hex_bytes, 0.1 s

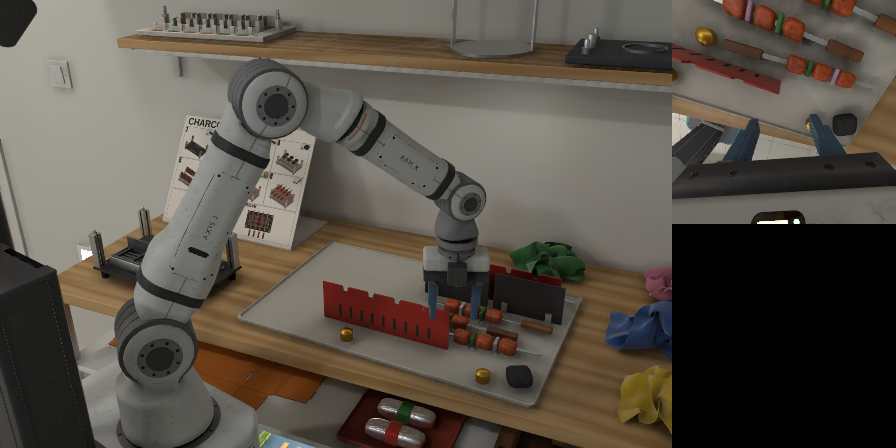R 191 664 1059, 0 100 0, 100 0 -9, 61. Base. Camera 1638, -1 42 91, 100 3 0

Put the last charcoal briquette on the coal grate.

7778FF83E7F58037E0713800800800
